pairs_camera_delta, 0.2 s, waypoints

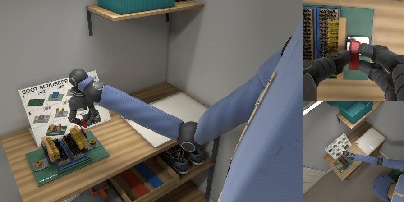R -323 99 1255, -9 74 67, 83 -32 46, 8, tips 0 -14 176, 15 17 177, -15 16 178. Base. Camera 901, 1 -86 -52

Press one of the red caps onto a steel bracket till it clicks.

position x=-10 y=+9 z=+1 rotation rx=-1.4 ry=+0.7 rz=-0.9 grip=-8 thumb thumb_x=+0 thumb_y=+31 thumb_z=-18 index index_x=+0 index_y=-26 index_z=-12 middle middle_x=+0 middle_y=-27 middle_z=-13 | base forward=+0 left=+0 turn_left=+0.0
